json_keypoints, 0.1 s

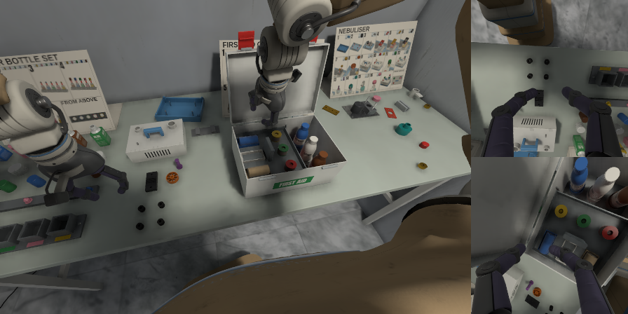R 441 -262 203, 29 -12 -95, -94 -20 -26, 38, tips 0 -48 146, 0 6 146. L 380 172 174, 0 0 -100, 8 100 0, 40, tips 0 29 146, 0 -28 147. Base. Camera 88 -29 564, 56 -23 -79, -38 -92 0
{"right": {"points": [407.2, -247.7, 317.2, 468.7, -255.8, 210.5, 414.2, -267.3, 195.6], "thumb": [0.0, -47.9, 146.1], "index": [0.0, 6.3, 145.8]}, "left": {"points": [379.9, 171.4, 294.2, 382.5, 201.8, 174.3, 377.7, 142.1, 174.1], "thumb": [0.0, 28.7, 146.4], "index": [0.0, -27.7, 146.6]}, "base": [0.0, 0.0, 0.000]}

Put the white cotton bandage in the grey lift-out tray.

{"right": {"points": [398.5, -266.1, 325.6, 462.5, -271.0, 220.2, 410.3, -290.8, 205.3], "thumb": [0.0, -47.7, 146.2], "index": [0.0, 6.2, 145.8]}, "left": {"points": [379.8, 171.2, 294.3, 382.5, 201.9, 174.4, 377.7, 141.9, 174.1], "thumb": [0.0, 28.6, 146.4], "index": [0.0, -27.4, 146.5]}}
